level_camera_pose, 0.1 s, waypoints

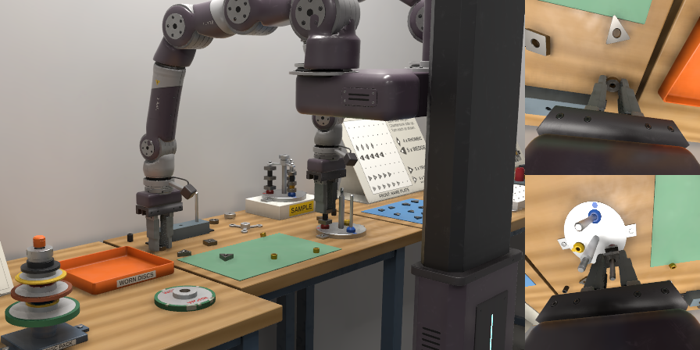R 157 380 1698, -1 100 0, -71 0 -71, 25. L -230 432 1544, 0 100 0, -71 0 -70, 24. Base. Camera 446, 0 17 98, 100 0 0
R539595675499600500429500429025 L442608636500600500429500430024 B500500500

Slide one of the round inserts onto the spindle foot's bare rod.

R539595675499600500430499429035 L443606636500600500429500430000
